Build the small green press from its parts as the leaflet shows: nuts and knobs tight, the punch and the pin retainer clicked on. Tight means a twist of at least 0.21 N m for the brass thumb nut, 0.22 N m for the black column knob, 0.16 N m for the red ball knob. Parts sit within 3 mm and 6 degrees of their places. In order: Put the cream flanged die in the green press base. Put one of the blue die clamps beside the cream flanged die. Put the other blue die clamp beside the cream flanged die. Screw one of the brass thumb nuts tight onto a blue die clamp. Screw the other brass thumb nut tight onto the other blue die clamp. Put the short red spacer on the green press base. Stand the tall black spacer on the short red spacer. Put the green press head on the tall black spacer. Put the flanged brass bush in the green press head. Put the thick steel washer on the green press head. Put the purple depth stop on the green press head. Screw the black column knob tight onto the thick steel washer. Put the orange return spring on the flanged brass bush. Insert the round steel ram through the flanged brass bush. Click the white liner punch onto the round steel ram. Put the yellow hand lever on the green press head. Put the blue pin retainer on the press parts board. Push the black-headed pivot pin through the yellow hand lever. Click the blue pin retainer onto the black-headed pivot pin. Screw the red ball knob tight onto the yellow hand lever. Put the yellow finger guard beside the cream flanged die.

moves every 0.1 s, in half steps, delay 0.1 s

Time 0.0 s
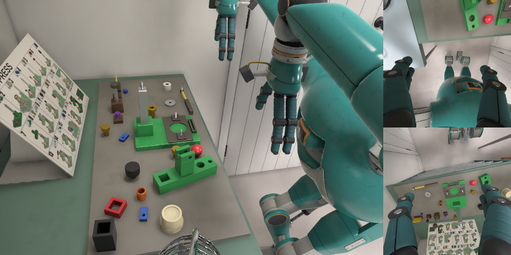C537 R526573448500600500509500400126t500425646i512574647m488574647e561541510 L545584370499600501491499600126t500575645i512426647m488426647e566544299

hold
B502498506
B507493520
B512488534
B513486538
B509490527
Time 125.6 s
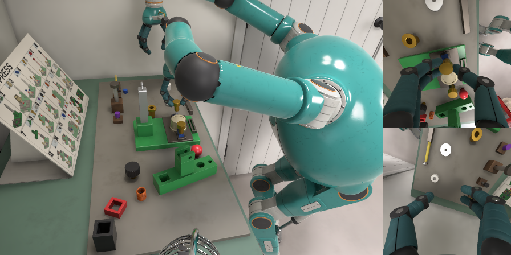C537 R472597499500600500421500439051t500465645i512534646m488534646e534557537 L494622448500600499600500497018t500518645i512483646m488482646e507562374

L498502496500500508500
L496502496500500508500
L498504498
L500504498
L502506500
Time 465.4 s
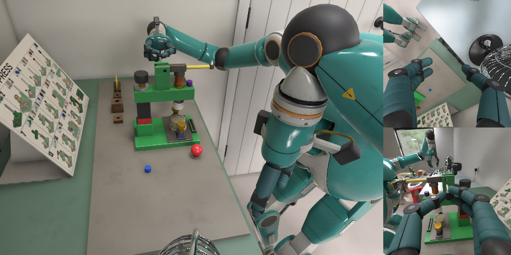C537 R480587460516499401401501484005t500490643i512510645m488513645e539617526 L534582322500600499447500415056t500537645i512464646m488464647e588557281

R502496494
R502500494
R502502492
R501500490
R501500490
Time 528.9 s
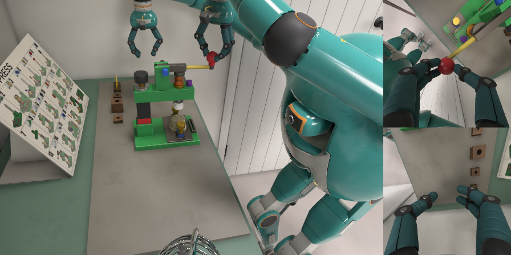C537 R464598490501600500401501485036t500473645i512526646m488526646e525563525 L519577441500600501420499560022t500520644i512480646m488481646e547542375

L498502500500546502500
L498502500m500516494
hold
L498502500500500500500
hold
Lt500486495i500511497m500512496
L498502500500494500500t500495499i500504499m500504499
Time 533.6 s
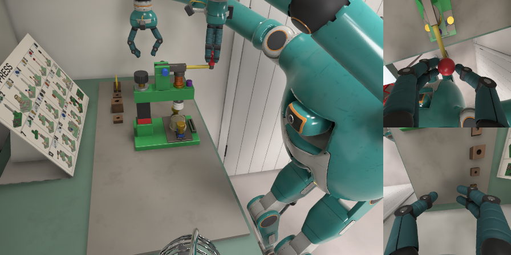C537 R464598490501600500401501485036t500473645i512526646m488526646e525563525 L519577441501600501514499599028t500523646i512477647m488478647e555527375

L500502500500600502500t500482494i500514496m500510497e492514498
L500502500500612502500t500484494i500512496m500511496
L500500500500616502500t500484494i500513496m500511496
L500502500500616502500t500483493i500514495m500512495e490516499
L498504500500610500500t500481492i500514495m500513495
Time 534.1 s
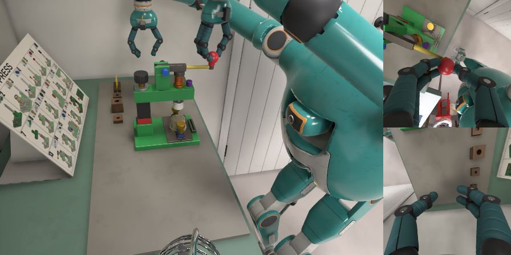C537 R464598490501600500401501485036t500473645i512526646m488526646e525563525 L520577441501600500586500551022t500520645i512480646m488480646e553531375

L498500500500466500500t500481492i500514495m500513496
Li500513496
Li500512496m500515495
hold
Li500510496m500518494
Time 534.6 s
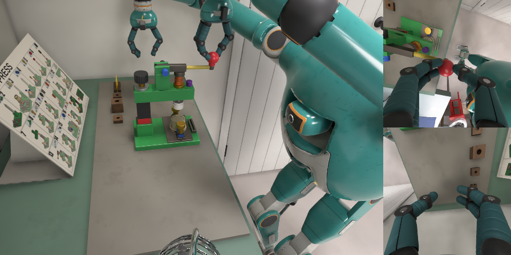C537 R464598490501600500401501485036t500473645i512526646m488526646e525563525 L519577442500600500589500545020t500518644i512484645m488479646e552532375

L502504498500506500500
L502508496500522498500
L502508496500536498500
L500508498500542498500
L500508498500542500500
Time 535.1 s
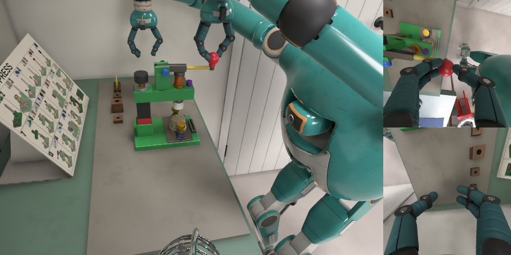C537 R464598490501600500401501485036t500473645i512526646m488526646e525563525 L520577441501600500595499531019t500518644i512484645m488479646e552532374

L500508500500536500500
L498508498500528500500
L498508498498516500500t500483493i500507497
Le502498500
hold
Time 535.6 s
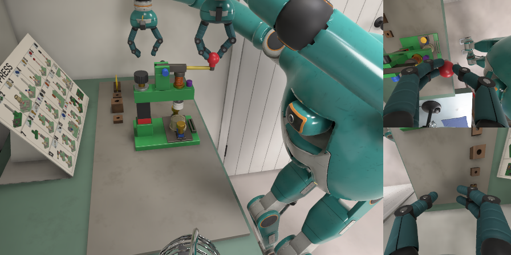C537 R464598490501600500401501485036t500473645i512526646m488526646e525563525 L520577441501600500600499504018t500518644i512487644m488479646e551534375

hold
Li500504499m500518494
hold
hold
L498500500500500500500
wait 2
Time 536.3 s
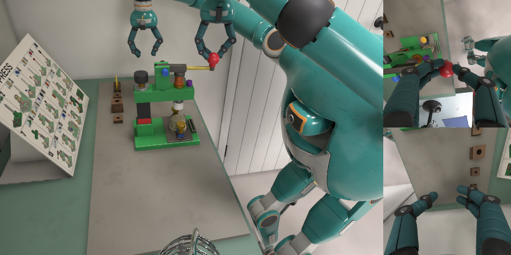C537 R464598490501600500401501485036t500473645i512526646m488526646e525563525 L520577441501600499600499503017t500518644i512487644m488479646e551533375

hold
L500500500
hold
Lt500482493i500504499m500520493
hold
Lt500485494i500503499m500517494
L498506498t500495498i500501499m500507498
L498510498500504498500t500501500i500499500m500499500
L498510498500508498500t500502500i500497500m500498500
L498510498500512500500t500503499i500496500m500497500
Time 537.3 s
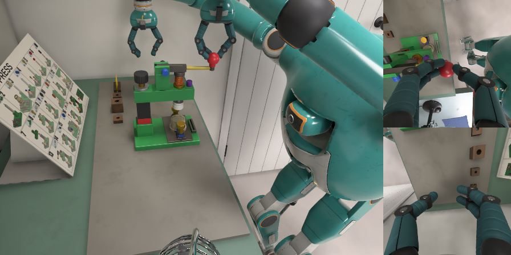C537 R464598490500600500401500485036t500473645i512526646m488526646e525563525 L520577441501600500600499503018t500519644i512488644m488479646e551533375

L498508498500526500500t500504500i500495500m500496500
L496506498500546500500t500509500i500487501m500491500
L496506498500564500500t500510501i500487502m500491501
L496504498500578502500t500510501i500489502m500496501
L498502498502584502500t500507501e496506496
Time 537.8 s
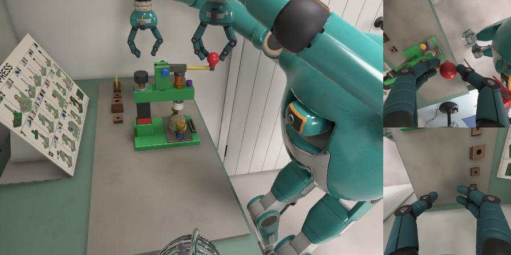C537 R464598490501600500401501485036t500473645i512526646m488526646e525563525 L519578441501600499595499470038t500528645i512477645m488470646e550536375

L500502500502584502500t500501501i500497501
L500500500500578502500t500498500m500501500
L500500500500566500500
L500500500500540500500
L500500500500516500500
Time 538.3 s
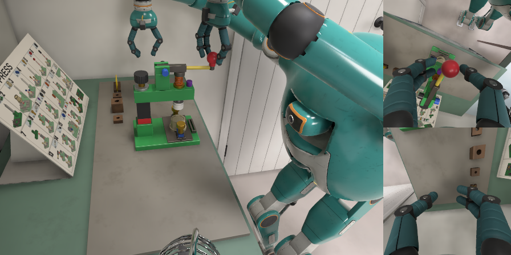C537 R464598490501600500401501485036t500473645i512526646m488526646e525563525 L519578441500600499552499415045t500532646i512471647m488469647e549538374

L500500500t500499500
hold
hold
L498500504
L498500506
L498500508
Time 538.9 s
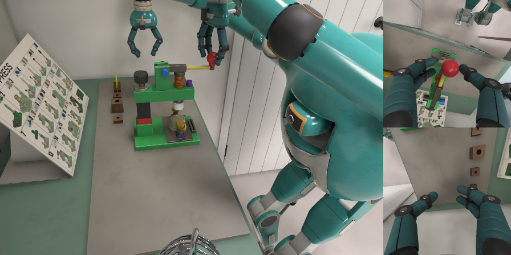C537 R464598490501600500401501485036t500473645i512526646m488526646e525563525 L519578441500600499546499411044t500532645i512471647m488469647e549539375

L498500506t500499500
L498500506
hold
hold
Lt500499500
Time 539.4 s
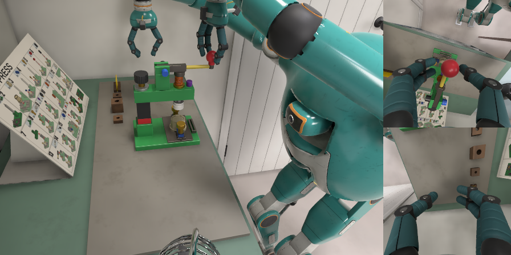C537 R464598490501600500401501485036t500473645i512526646m488526646e525563525 L519578443500600499546499411044t500532645i512471647m488469647e549539377

hold
hold
Lt500499500
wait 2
L502500496t500499500
L501500490
L501500488
L501500490t500501500
L502500492
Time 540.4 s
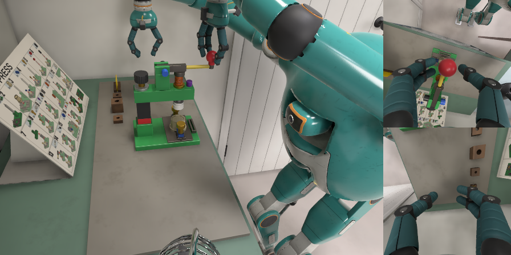C537 R464598490501600500401501485036t500473645i512526646m488526646e525563525 L519578441500600499546499411043t500530646i512471647m488469647e548539375

L502500494
hold
hold
hold
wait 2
R486510505508498502500t500504500i500496500m500496500 L500484500t500506500i500494500m500495500
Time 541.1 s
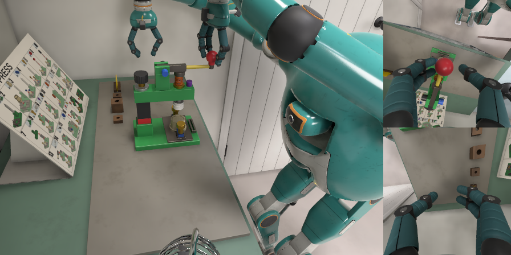C537 R464598490501600500401501485036t500473645i512526646m488526646e525563525 L519578440500600499546499411044t500531646i512471647m488469647e548539373

R468520510518498503500e473520481 L500464498
R445534515530496506500t500501500i500501500m500500501e458520468 L497440490500502500500m500495500e510486505
R427544522540494508500t500506498i500496499m500496499e450520457 L493432474500506500500t500502500i500497500e518466497
R413554525549494509500t500501500i500498500m500499500e445524447 L485470443500514500500e501476454
R407558527553494511500t500505499i500496500m500495499e443532439 L477514411500520502500e481502407
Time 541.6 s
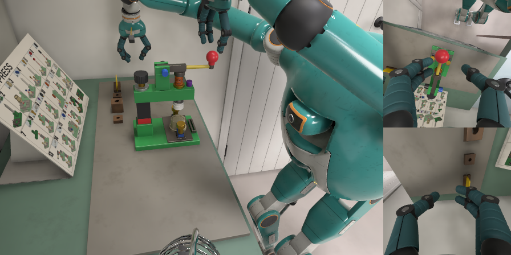C537 R451606495496597524402501482028t500478645i512523646m488522646e517567519 L518566436500600499543499410055t500537646i512465647m488465647e551534374

R409554525551492511500t500509498i500493499m500492498 L472544395500522500500e480512387
R421552522545494510500t500498501i500500501m500501501 L470552395500522500500e486516393
R447546519531496508500m500503501 L474552399500524500500
R473542512516496505500 L474552399500524500500
R490532507508498504500 L474550399500522500500
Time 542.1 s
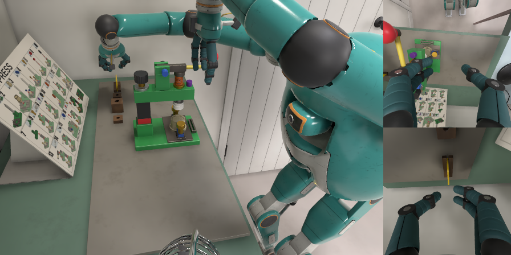C537 R431619501488581557403501478025t500478645i512521647m488521647e505576503 L511578409500600500523500403055t500537646i512464647m488464647e547537347

R496522500i500501500 L474550399498522500500
L472552399498522500500e512534419
L472552399500522500500
L475546407500522500500
L480540419498518500500
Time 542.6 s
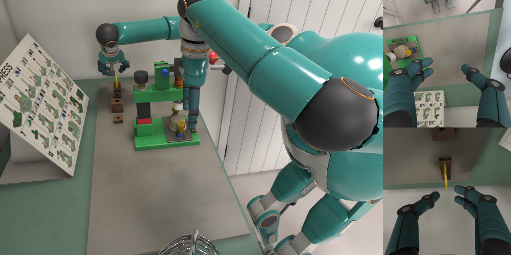C537 R430623502486580559403500477028t500477646i512522647m488522647e504579503 L504592382500600500503500400055t500537646i512464647m488464647e548548324

L485532439498514500500
L488524457500510500500
L492514472500506502500
L495506484
L498502494500502500500
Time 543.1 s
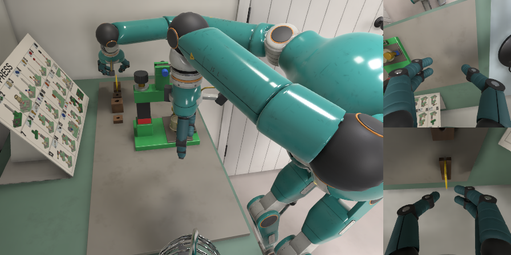C537 R430623502486580558403500477028t500477646i512522647m488522647e504579503 L501598369499600500492500400055t500537646i512464647m488464647e551554314

hold
hold
hold
hold
R502518498t500501500i500499500m500499500
R502536496498502500500t500509497i500493498m500494498
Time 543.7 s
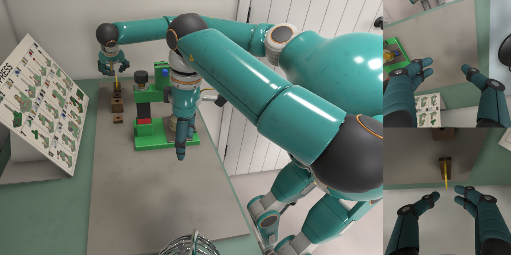C537 R430623502486580558403500477028t500477646i512522647m488522647e504579503 L501598368500600500491500400055t500537646i512464647m488464647e552554314

R500546496t500504500i500496500m500497500
R500542498t500507498i500494499m500494499
R502534498t500515494i500488496m500487496
R500520500t500502500i500498500m500499500
R500510500t500507498i500494498m500495498
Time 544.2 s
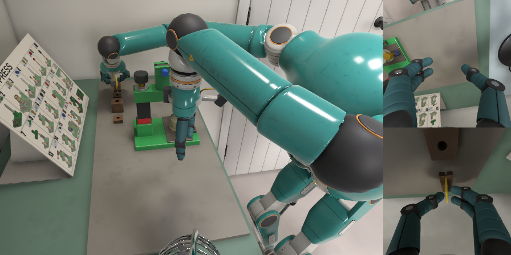C537 R431634501487580558402500478005t500490642i512512644m488512644e504583502 L501598368500600500491500400055t500537646i512464647m488464647e552554314

Rt500491504i500506502m500506502
R500500500i500505502m500504502
hold
hold
hold
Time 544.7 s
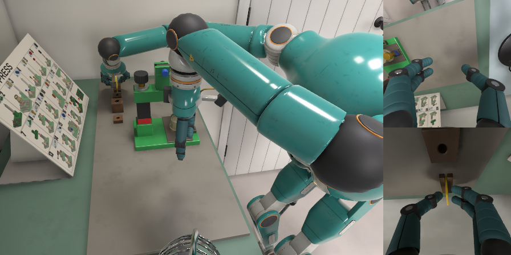C537 R431635501487580558402500478016t500483645i512516646m488516646e504584502 L501598368500600500491500400055t500537646i512464647m488464647e552554314

hold
hold
hold
R498498502t500504500i500496500m500496500
hold
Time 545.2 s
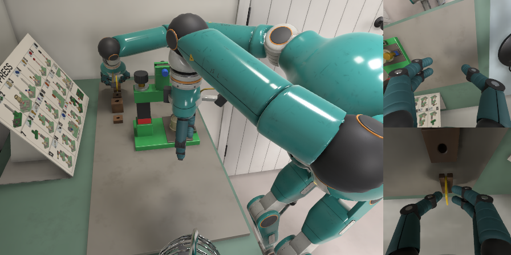C537 R431634501487580558402500478017t500482645i512516647m488516647e504584502 L501598368500600500491500400055t500537646i512464647m488464647e552554314

Rt500501500i500499500m500499500
Rt500507498i500494498m500495498
R500500500t500502500i500498500m500499500
Rt500505498i500495498m500496498
Rt500509496i500493497m500492497
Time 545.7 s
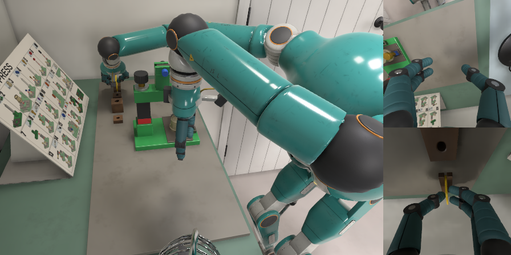C537 R431634501487580558402500478006t500488645i512511646m488512646e504584502 L501598368500600500491500400055t500537646i512464647m488464647e552554314

Rt500501501i500498501m500498501
Rt500496502i500503502m500504502
Rt500501500i500499500m500501500
Rt500511495i500491496m500492496
Rt500517492i500487494m500487494
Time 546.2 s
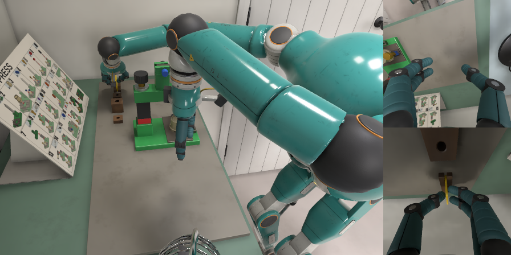C537 R431634501487580558402500478004t500490644i512510646m488511646e504584502 L501598368500600500491500400055t500537646i512464647m488464647e552554314

Rt500514494m500488496
hold
hold
hold
hold
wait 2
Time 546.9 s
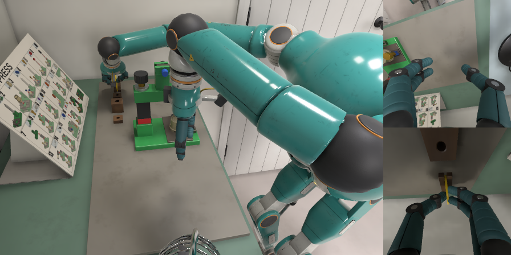C537 R430634501487580558402500478000t500492644i512508645m488509646e504584502 L501598368500600500491500400055t500537646i512464647m488464647e552554314

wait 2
R502482500500496500500
R508466498500490500500
R523468489500474502500
R539482480500456502500
R549488475502444502500
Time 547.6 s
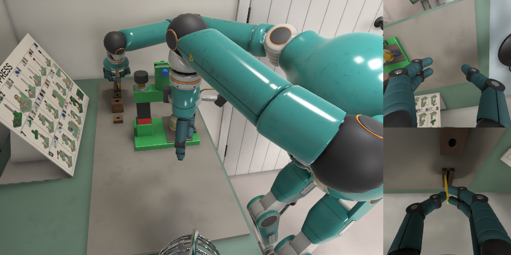C537 R434629499478580556407499465000t500492644i512508645m488509646e507580507 L501598368500600500491500400055t500537646i512464647m488464647e552554314

R551490475502440502500
R553492473500438502500
R551490473500438502500
R551490475500438502500
R551490475502440502500
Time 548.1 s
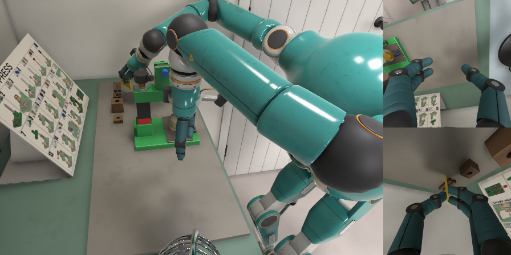C537 R447626492449578536440498420000t500492644i512508645m488509646e523567525 L501598368500600500491500400055t500537646i512464647m488464647e552554314

R551490475502440502500
R551490475500438500500
R551490475498438500500e572418504
R549488475498438502500
R547488477498438502500
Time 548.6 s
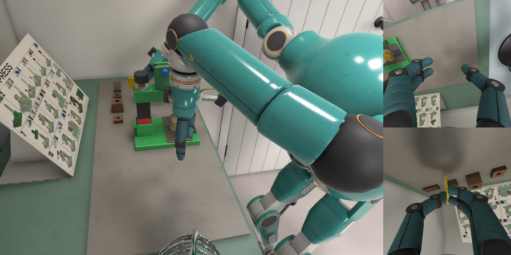C537 R460623485435576504492498400000t500492644i512508645m488508646e542544529 L501598368500600500491500400055t500537646i512464647m488464647e552554314

R547490477500438502500
R547490475498440502500
R547490477498440502500
R545488478498438502500
R545488476498438502500
